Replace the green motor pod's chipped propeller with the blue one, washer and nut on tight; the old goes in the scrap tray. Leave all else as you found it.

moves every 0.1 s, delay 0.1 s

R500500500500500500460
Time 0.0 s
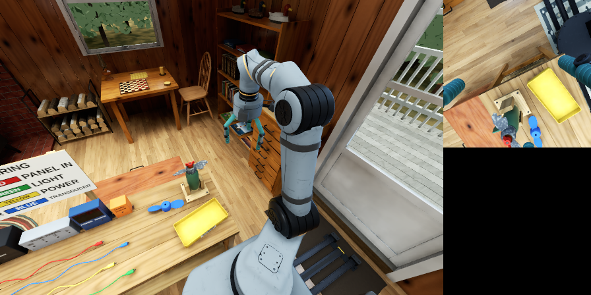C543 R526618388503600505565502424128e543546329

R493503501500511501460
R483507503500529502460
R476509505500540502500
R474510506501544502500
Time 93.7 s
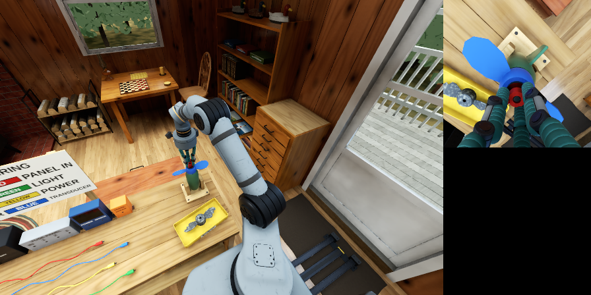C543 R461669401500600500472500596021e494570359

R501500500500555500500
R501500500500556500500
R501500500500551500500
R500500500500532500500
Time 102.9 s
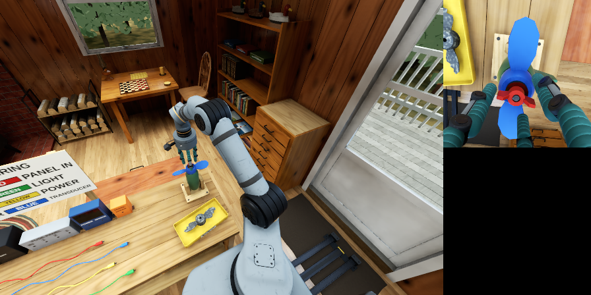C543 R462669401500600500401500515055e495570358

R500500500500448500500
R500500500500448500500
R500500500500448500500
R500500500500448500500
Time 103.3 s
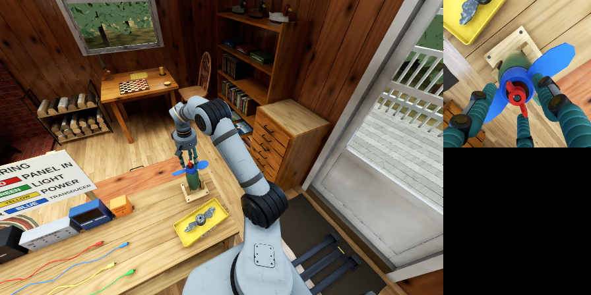C543 R462669401500600501420500439055e495571358

R500500500500448499500
R500500500500448499500
R500500500500448500500
R500500500500448500500
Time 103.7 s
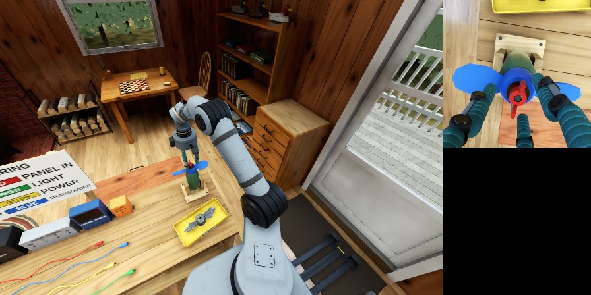C543 R462669401500600500488500401055e495571358

R500500500500448500500
R500500500500448499500e501504500
R500500500500452499500
R500500500500470500500
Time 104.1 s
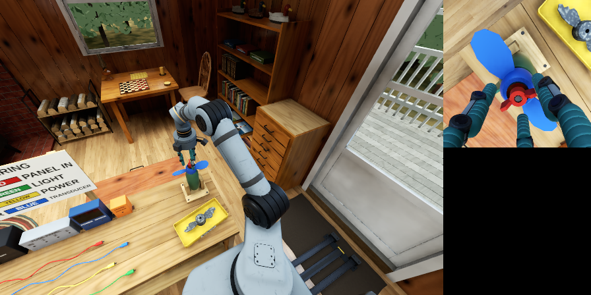C543 R462669401500600500562500421055e496571358

hold
R500500500500499500500
hold
R500500500500500500460
R500500500500501500460
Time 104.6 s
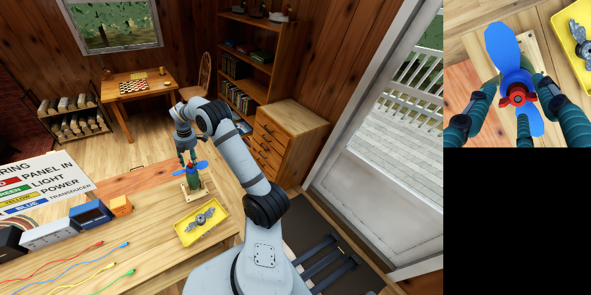C543 R462669401500600500575500433055e496571359

R500500499500503500460
R500500499500504500500
R500500500500505500500
R500500500500511500500
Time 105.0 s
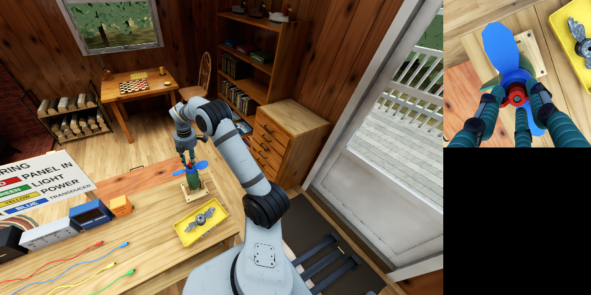C543 R462669401500600500572500431031e496571358

R499500501500520500500
R499500501500534500500
R499500501500547500500
R500500501500553500500
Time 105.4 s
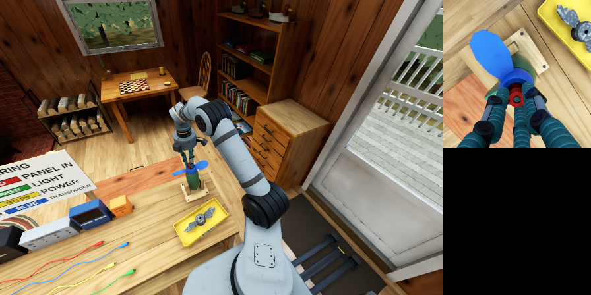C543 R462669401500600500547500412021e495571359

R500500501500554501500
R500500501500554501500
R500500501500553500500e501502500
R500500501500553500500
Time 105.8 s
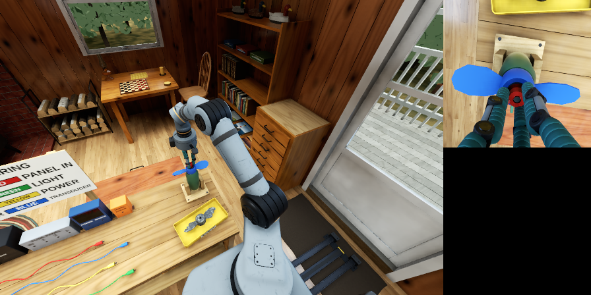C543 R462669401500600500478500403021e495570359

R500500501500554501500
R500500501500554500500
R501500501500554500500
R501500501500554501500
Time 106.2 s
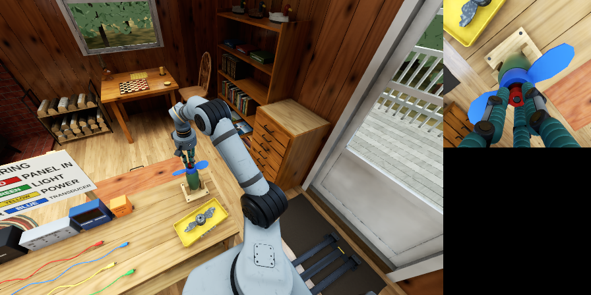C543 R462669401500600500409500458021e495571359

R501500501500554500500
R501500501500554500500
R501500501500554500500e502501500
R501500501500554500500
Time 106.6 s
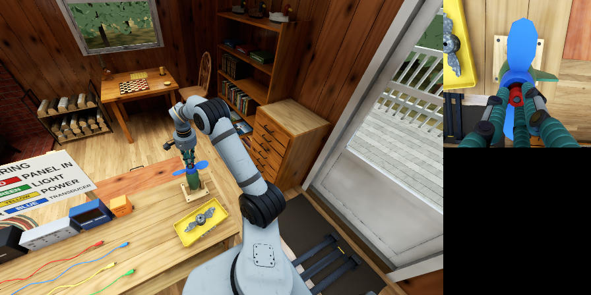C543 R462669401500600500408500538021e494570359

R501500500500553500500
R501500500500554500500
R501500500500554500500
R501500500500554500500
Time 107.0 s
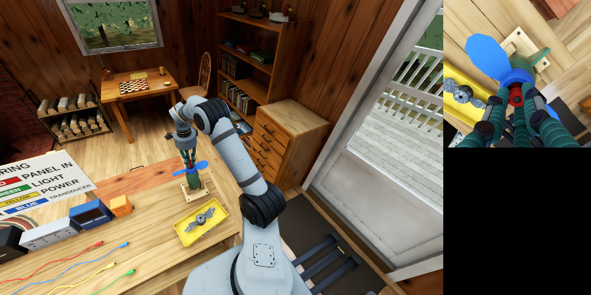C543 R462669401500600500455500589021e495570359

R501500500500552500500
R501500500500543500500
R501500500500532500500
R500500500500523500500
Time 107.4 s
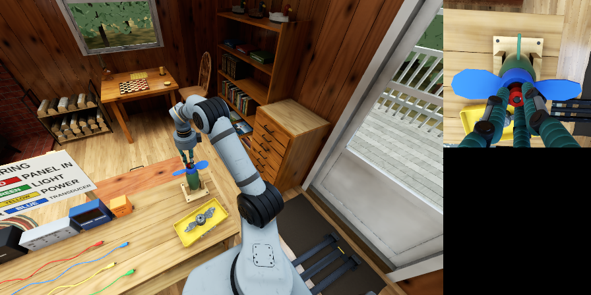C543 R462669401500600500532500595021e494569359

R500500500500516500500
R500500500500509500500e503502499
hold
hold
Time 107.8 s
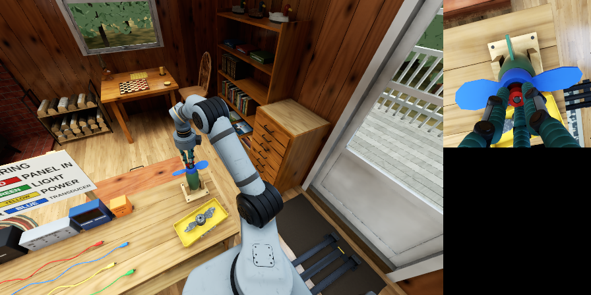C543 R462669401500600500557500582021e494569359

hold
R500500500500504500525
hold
hold
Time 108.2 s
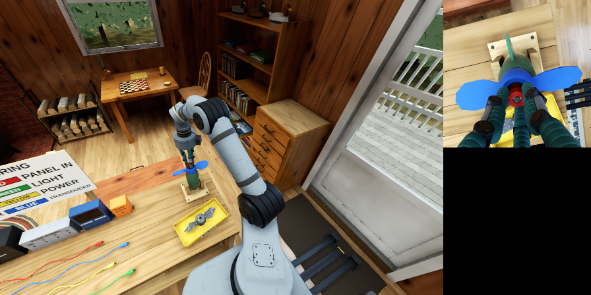C543 R462669401500600500557500582022e494570359

R501500500
hold
hold
hold
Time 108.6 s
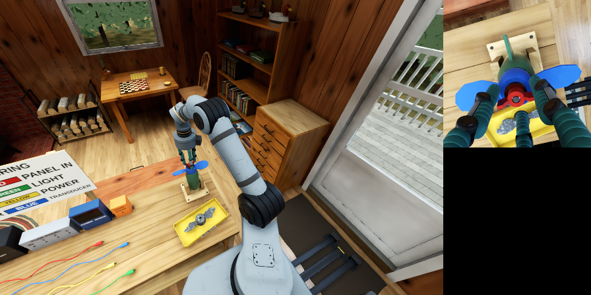C543 R462669401500600500560500580046e494570359

hold
R500485500501500500524
R499469500501500501500
R494462500502497503500
R488464500503494506500
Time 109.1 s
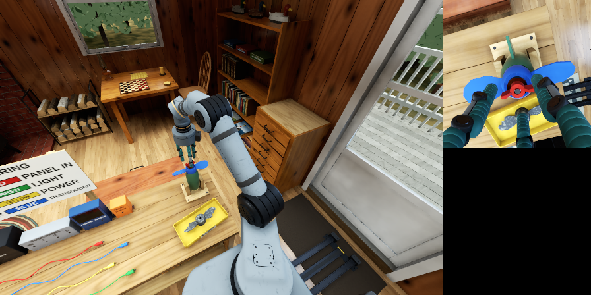C543 R461660401499600501559500580057e496567357

R481472501505492509500
R478480502506490511500
R477485502507490512500
R476485503509490513500
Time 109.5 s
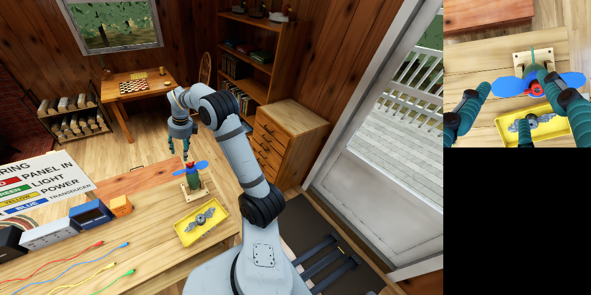C543 R453649402484598508548500588070e500561352

R475486502509489512500
R475486502509489512500
R475485502510490512500
R476485502510491512500
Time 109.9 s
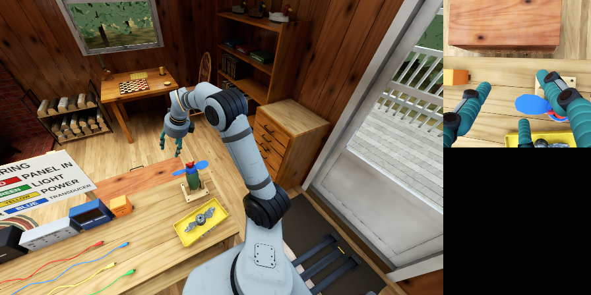C543 R443644402467593516536496593070e504558347

R476485502511491512500
R476485502511491511500
R476485502512491511500
R476485502512491511500
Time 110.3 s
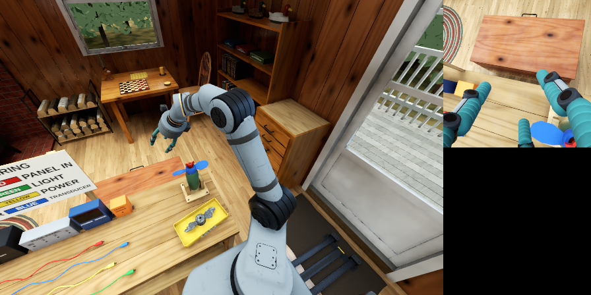C543 R431636403448581526523484596070e508556344

R477485502512492510500
R479486502511493509500
R487492501507496506500
hold
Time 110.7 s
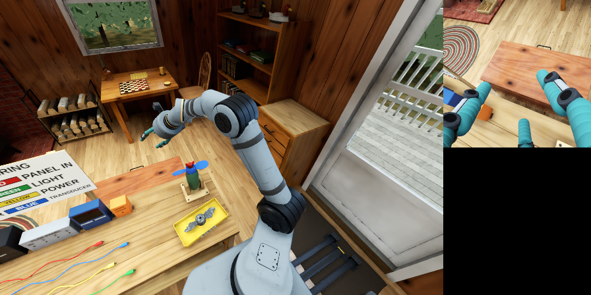C543 R422630404435569532515470594070e510559342

hold
hold
hold
hold
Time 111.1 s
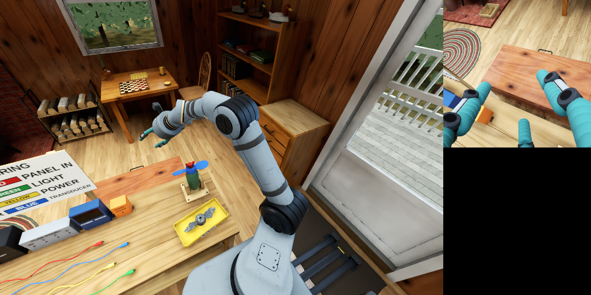C543 R422630404434567533515469594070e511559342

hold
hold
hold
hold
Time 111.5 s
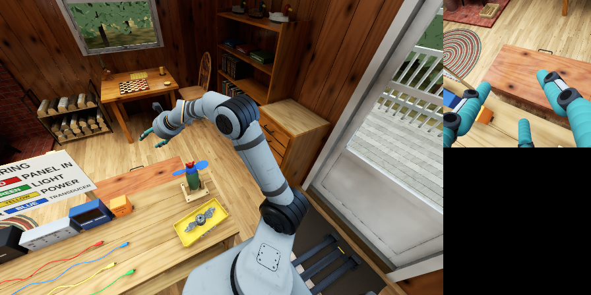C543 R422630404434567533515469594070e511559342

hold
hold
hold
hold
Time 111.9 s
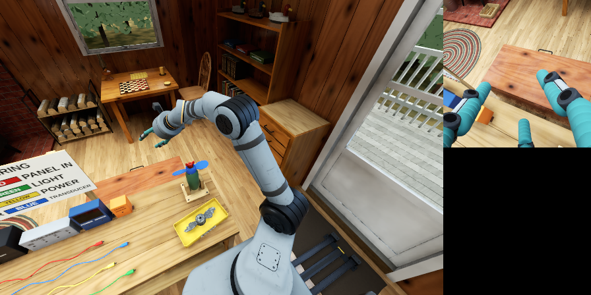C543 R422630404434567533515469594070e511559342

done
